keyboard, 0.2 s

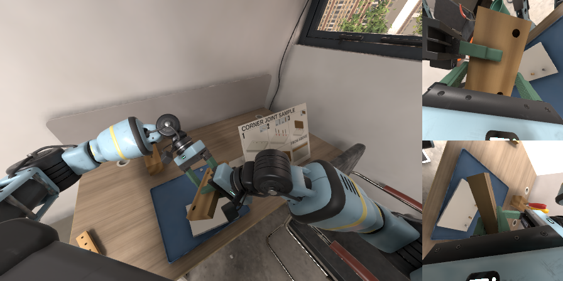R -9 389 213, -62 75 20, -72 -66 23, 18. L -6 385 251, 59 62 -51, -62 76 21, 100. Base. Camera 580, 0 66 76, 100 0 0

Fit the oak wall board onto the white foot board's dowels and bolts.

R> x18 L> z10
